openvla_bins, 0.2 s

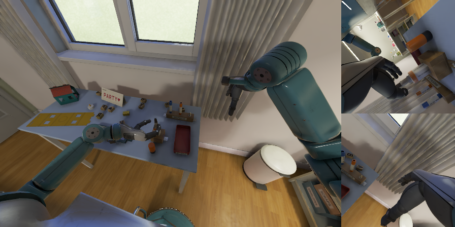R 238 -45 456, 0 69 73, 29 -70 66, 96, tips 15 -12 123, 21 106 124, 4 106 125. L -81 51 522, 58 -42 70, -80 -42 42, 39, tips 15 -20 124, 24 -74 125, 7 -75 125. Base. Camera 548, 0 -69 -73

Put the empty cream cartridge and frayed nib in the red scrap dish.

128 128 128 128 128 128 255 128 128 128 128 128 128 128 128 128 132 126 133 130 129 129 106 128 128 128 128 128 128 128 128 128 128 128 128
